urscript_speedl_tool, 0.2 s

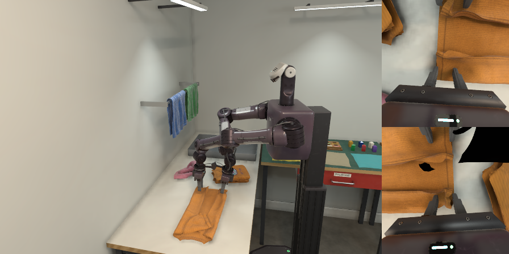R 162 890 1492, -20 98 6, 25 0 97, 35. L 27 892 1530, 0 100 -1, -26 0 -97, 36. Base. Camera 1713, -1 31 95, 100 4 0

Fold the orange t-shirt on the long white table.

speedl(in_tool([-0.001, 0.000, 0.005, 0.00, 0.00, 0.00]), a=5) # right
rq_move(174) # right
speedl(in_tool([-0.004, 0.000, 0.008, 0.00, 0.00, 0.00]), a=5) # left
rq_move(172) # left
set_base([0.000, 0.000, 0.00])
